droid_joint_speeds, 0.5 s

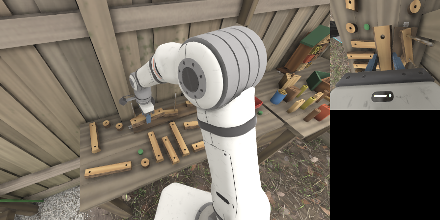R joints -48 24 105 0 50 94, 397 381 171, 0 0 -100, 72 70 0, 43. Torso joints 534. Base. Head 16 48. Camera -1 172 713, 64 18 -74, 27 -96 0

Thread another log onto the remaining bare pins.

[0.45, -0.04, -0.16, 0.00, 0.20, -0.64, 0.72, 0.000, 0.000, 0.000, 0.000, 0.00, 0.00]
